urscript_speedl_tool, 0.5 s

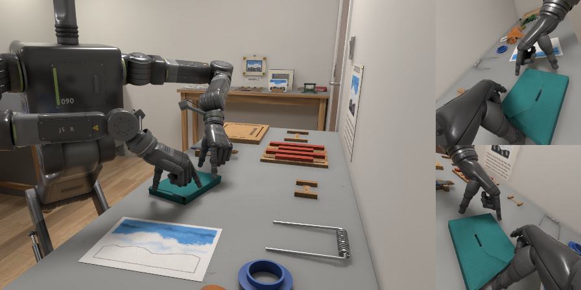R -105 336 755, 4 97 26, 100 -5 4, 71, tips 15 -12 123, 15 106 124, 6 44 75, -10 40 66, -21 39 59. L -30 336 873, -22 97 -14, -40 5 92, 71, tips 15 12 123, 15 -105 124, 6 -44 75, -10 -40 66, -21 -39 60. Base. Camera 1177, 0 29 96, 100 0 0

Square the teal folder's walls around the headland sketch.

speedl(in_tool([0.001, 0.005, 0.035, 0.00, 0.00, 0.00]), a=5) # right
rq_move(65) # right
set_thumb([0.000, 0.000, 0.000]) # right
set_index([0.000, 0.000, 0.000]) # right
set_middle([0.000, 0.000, 0.000]) # right
set_ring([0.000, 0.000, 0.000]) # right
set_little([0.000, 0.000, 0.000]) # right
speedl(in_tool([0.001, -0.006, 0.034, 0.00, 0.00, 0.00]), a=5) # left
rq_move(67) # left
set_thumb([0.000, 0.000, 0.000]) # left
set_index([0.000, 0.000, 0.000]) # left
set_middle([0.000, 0.000, 0.000]) # left
set_ring([0.000, 0.000, 0.000]) # left
set_little([0.000, 0.000, 0.000]) # left
set_base([0.000, 0.000, 0.000])
